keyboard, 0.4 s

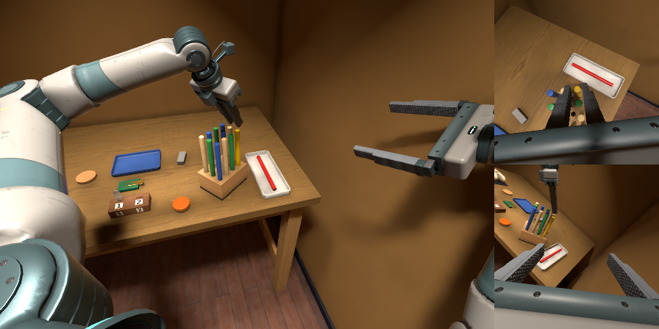R 280 254 437, -54 30 79, 67 -42 62, 128. L -38 346 646, 30 86 40, 80 0 -60, 21. Camera 1400, 0 63 78, 100 0 0

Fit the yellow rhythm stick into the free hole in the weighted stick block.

L> d4 f29 w4
